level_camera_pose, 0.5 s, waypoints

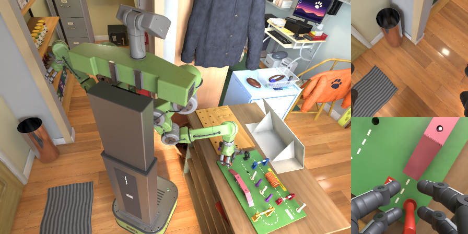R 373 1019 676, 19 97 -15, -62 0 -78, 18, tips 18 -17 147, 18 17 147, -18 17 147, -18 -17 147. L -698 779 1128, -41 87 28, 56 0 83, 126, tips 18 74 147, 18 -74 147, -18 -74 147, -18 74 147. Base. Camera 1093, 4 70 71, 100 -6 0
R593755419519597485438500422018t500500500i500500500m500500500r500500500 L325695532459587528556500583126t500500500i500500500m500500500r500500500 B500500500

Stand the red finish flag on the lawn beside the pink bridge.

R593743419519597485438500422018 L326695532
